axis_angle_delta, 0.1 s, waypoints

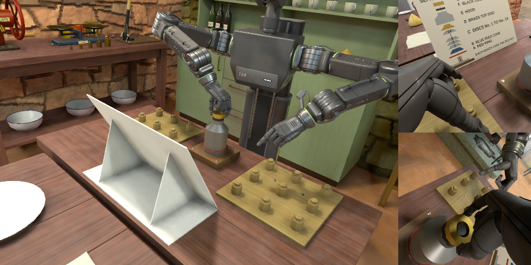R 461 9 939, 0 -2 -100, -3 100 -2, 21, tips 1 17 103, 16 63 105, 5 36 55, -8 34 50, -18 34 44. L 497 215 920, -19 -50 -84, -94 35 0, 59, tips 13 9 104, 12 -88 104, 5 -37 62, -8 -34 55, -18 -33 50. Base. Camera 1342 440 1346, -78 -45 -45, -53 84 8

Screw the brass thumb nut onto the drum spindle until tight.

right position: 0.1 -0.1 0.1; rotation: 0.04 0.00 -1.00 28.2; gripper: 0.5; thumb: 2.0 3.0 -1.0; index: 0.1 -3.2 -1.2; middle: 0.0 0.1 -0.2; ring: 0.0 0.1 -0.2; little: 0.0 0.0 -0.1
left position: 0.1 0.0 0.0; rotation: 0.92 0.22 0.31 0.1; gripper: 5.9; thumb: 0.0 0.0 0.0; index: 0.0 0.0 0.0; middle: 0.0 0.0 0.0; ring: 0.0 0.0 0.0; little: 0.0 0.0 -0.1
base: 0.0 0.0 0.0
